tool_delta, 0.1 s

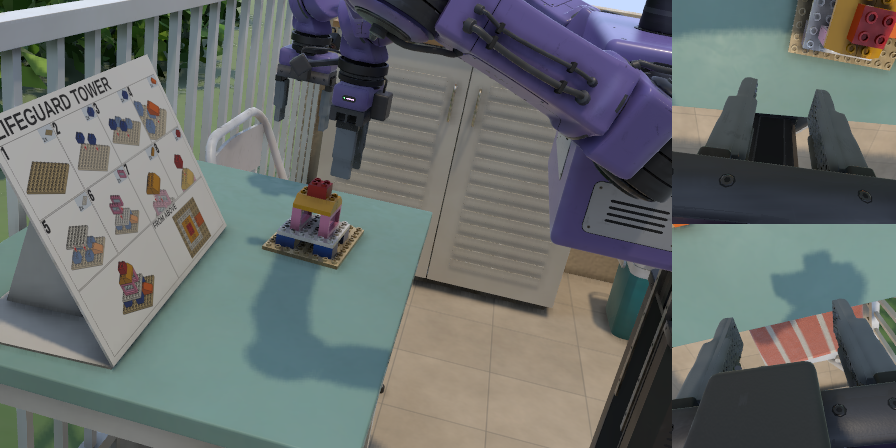R -11 358 1263, 0 100 0, -95 0 30, 74. L 64 338 989, -1 100 1, 30 -1 95, 42. Base. Camera 515, 6 40 91, 99 -14 0

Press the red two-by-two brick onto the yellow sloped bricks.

R499500500 L489485492500498500500 B500500500
